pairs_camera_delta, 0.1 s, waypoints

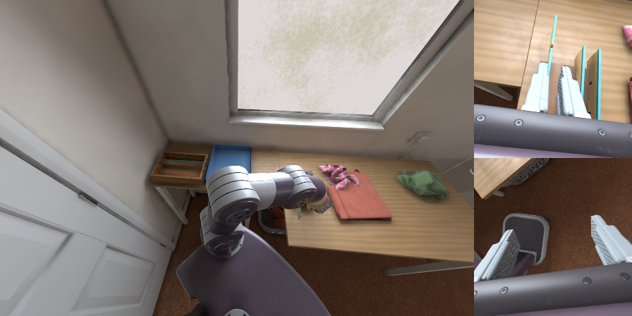R 437 403 324, 17 33 93, 87 39 -30, 94. L 321 135 806, 6 -13 99, 100 6 -6, 16. Base. Head 47 50. Camera 841, 0 -65 -76

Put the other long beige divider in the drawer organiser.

R: position x=-1 y=-1 z=+0 | L: position x=-5 y=+11 z=+22 | base forward=+0 left=-1 turn_left=-0.1 | head pan=-0.6 tilt=+0.0
